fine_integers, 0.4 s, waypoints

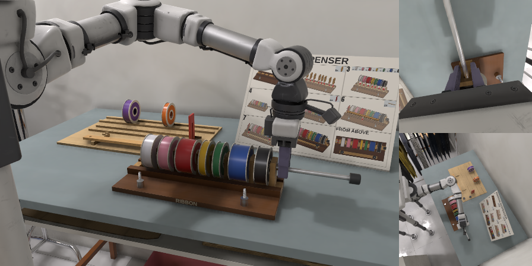R 601 -348 66, 1 1 -100, -99 -14 -1, 24. Base. Camera -62 -500 383, 83 45 -33, 47 -88 -2
60069,-34808,6627,-23621,20508,-78,2410,0,0,0

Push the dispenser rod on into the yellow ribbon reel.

60145,-35317,6644,-23677,20566,-15,3367,-51,-3,0
